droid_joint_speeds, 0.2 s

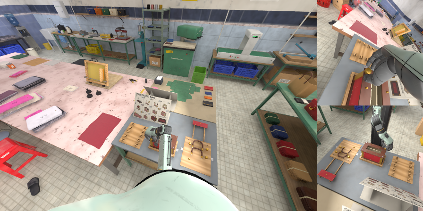R joints -19 5 99 31 -83 -57, 476 259 158, 1 0 -100, 20 98 0, 30, tips 20 32 149, 31 80 150, 8 81 150, -13 48 80. Torso joints 837. Base. Head 23 46. Camera 105 32 1011, 64 27 -72, 39 -92 0

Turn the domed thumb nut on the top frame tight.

[0.07, 0.47, -0.61, 0.38, -0.78, -1.39, 0.74, 0.000, 0.000, 0.000, 0.000, 0.000, 0.000, 0.000, 0.000, 0.000, 0.000, 0.000, 0.000, 0.000, 0.000, 0.000, 0.00, 0.00, 0.00]
